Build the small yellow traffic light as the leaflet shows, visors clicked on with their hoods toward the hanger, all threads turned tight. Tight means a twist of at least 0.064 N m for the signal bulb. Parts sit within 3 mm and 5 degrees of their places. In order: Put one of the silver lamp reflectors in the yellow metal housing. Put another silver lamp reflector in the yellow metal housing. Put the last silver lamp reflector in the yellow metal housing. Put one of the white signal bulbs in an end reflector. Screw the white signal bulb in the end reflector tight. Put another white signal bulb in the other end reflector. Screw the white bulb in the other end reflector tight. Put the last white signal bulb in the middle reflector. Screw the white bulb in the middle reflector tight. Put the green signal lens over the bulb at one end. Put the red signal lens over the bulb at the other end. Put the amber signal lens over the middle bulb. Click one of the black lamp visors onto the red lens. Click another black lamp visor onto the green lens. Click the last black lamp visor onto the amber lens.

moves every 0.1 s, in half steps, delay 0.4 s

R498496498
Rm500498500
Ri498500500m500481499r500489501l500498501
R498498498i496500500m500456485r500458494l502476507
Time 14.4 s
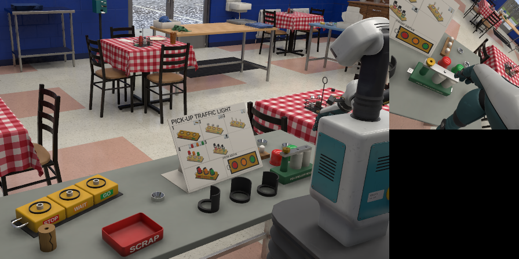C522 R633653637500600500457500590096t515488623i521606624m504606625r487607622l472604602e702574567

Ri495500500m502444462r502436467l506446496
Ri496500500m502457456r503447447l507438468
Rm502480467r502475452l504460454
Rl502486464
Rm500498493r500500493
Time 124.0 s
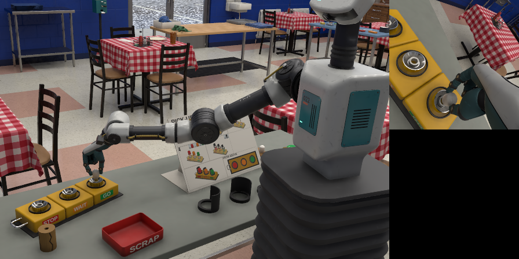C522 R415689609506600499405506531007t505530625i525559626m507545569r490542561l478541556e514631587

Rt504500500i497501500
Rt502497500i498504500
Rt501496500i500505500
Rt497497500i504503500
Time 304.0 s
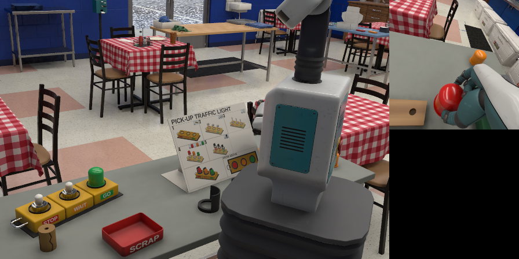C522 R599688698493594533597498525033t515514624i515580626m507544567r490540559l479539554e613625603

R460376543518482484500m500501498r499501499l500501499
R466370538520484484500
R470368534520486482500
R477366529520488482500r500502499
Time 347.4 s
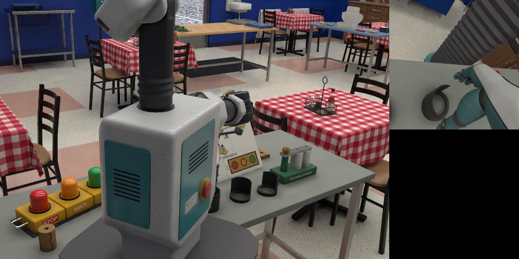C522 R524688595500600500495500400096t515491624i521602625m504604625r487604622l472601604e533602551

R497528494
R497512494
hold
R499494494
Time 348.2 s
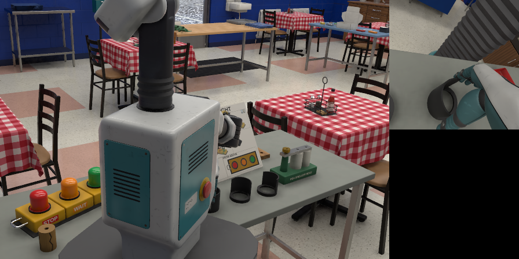C522 R523699596500600500496500400096t515491624i521602625m504604625r487604622l472601604e526619548

Ri500490499m500488500r500489500l500489504
Rt500508499i500491499r500490500l500495501
Rt500496500i500502500m500495500r500496500
Rm500495500r500496500
Rt501507500i500495500m500499500r500496500l499502499
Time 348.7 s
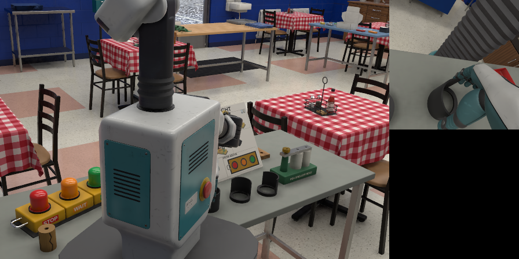C522 R523699596500600500496500400079t515501625i521594626m504595625r487596622l472592608e526619548

Rt501521499i500487500m500498500r500497500l499504499
Rt502531497i500482500m500496499
Rt502530496i499482499m500494499r500499500l499502499
R499480494t502529496i499478499m500493499r500497500l500499499
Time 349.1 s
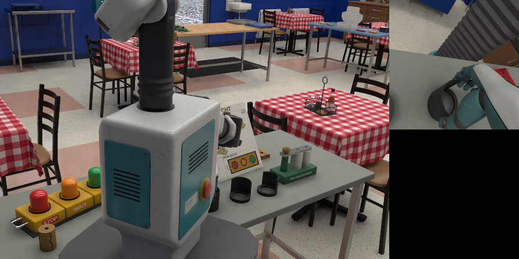C522 R524699596500600500496500400076t515500625i521594625m504587625r488588622l473584611e526619548

R499454494i499475499r500496500l500497499
R484428498500508500500t502520498i499479500m500498500r500496500
R456410503500520500500t503514499i499482500m500501500l499500498
R426406508500532500500t503509499i498485500m500503500
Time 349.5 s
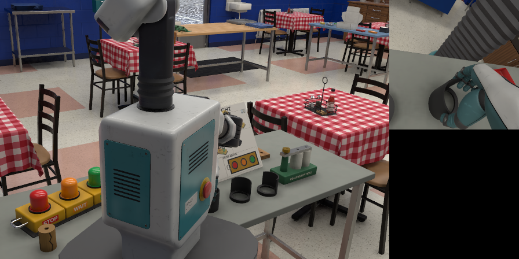C522 R524699596500600500496500400064t514509624i522593625m504583625r488585622l473586610e526619548

R403408515500542500500t503507500i498487500m500504501
R391414518498550502500t502506500i499488500
R390418520498552502500t501506500i500490500
R387426517500552502500t500509500i500488501
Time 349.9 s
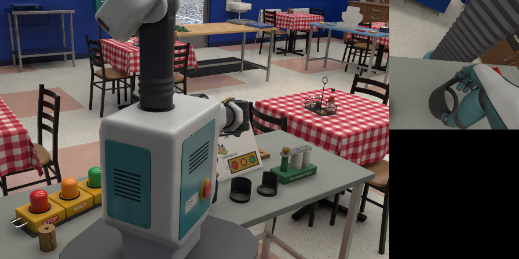C522 R520688597500600500490500401062t514510624i522593625m504580624r488581622l473582609e532606551

R380440509500554500500t500516499i499486500m500499499
R373458502500556500500t500520499i499484500m500498500
R366478493500558502500t501522498i499483499m500497499
R364490487502558502500m500498500
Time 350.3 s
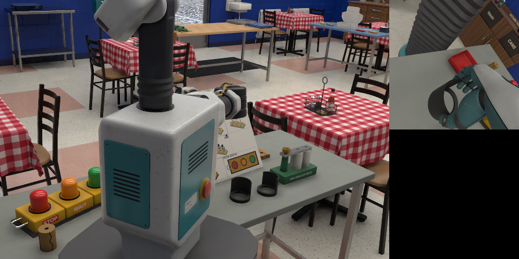C522 R497669602500600500455500411066t516506624i521591625m504583625r488580622l472582609e528598554

R362498485502558502500t502519499i500485500
R361498481502558502500t502514499i500487500m500501500
R364498471500558502500t502510500i499488500m500503500
R365498461500558502500t502507500i499489500
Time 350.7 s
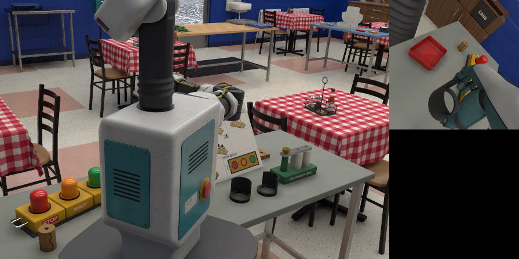C522 R475662603501600499428500431064t514507624i521591625m504582625r488580622l472582609e527600554

R368498452502556502500t502506500i499490500m500503500
R369498448502556502500t501508500i499489500
R369496446502556502500t501514499i499487500m500499500
R371496442502556502500t501522498i499484500m500497500
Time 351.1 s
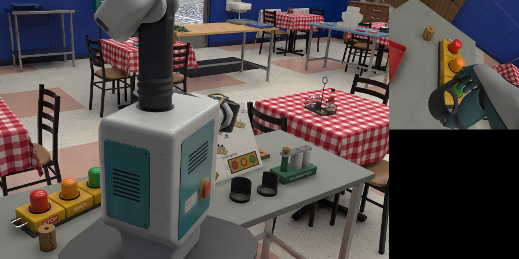C522 R445662599501600499405500469065t515507624i521591625m504582625r488580622l472582609e521613552

R376498431502554500500t501524498i500483500m500496500
R383498423502554500500t501521498i500484500
R388500416502554500500t501515499i500486500m500500501l500499500
R393500411502554500500t501510500i499487500m500502500
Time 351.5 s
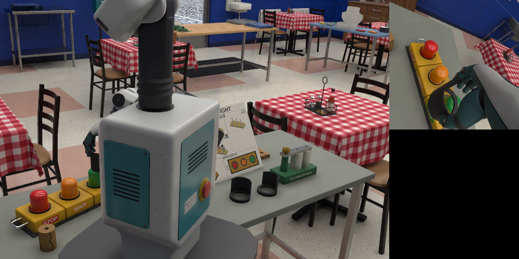C522 R419662590500600499400500507066t516506624i521590625m504584625r488580622l472582609e502635543

R398500413502550500500t502507500i499489500m500503500
R411504423502544498500t502506500i499490500
R429510438502534498500t501506500
R455518457502522500500t501511500i499488500
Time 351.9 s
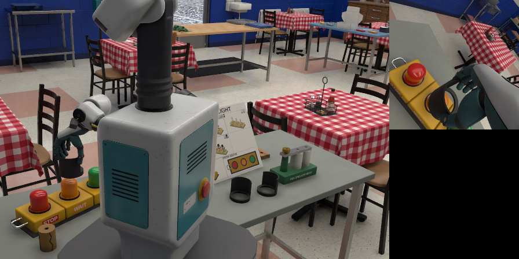C522 R395663575500600499410500543063t515508624i522592625m504581625r488580622l472582609e472650520

R479524478502510500500t501517499i499486500m500498500
R497524492500504500500t501520499i499485500
R502512498
Rt501517499i500486500
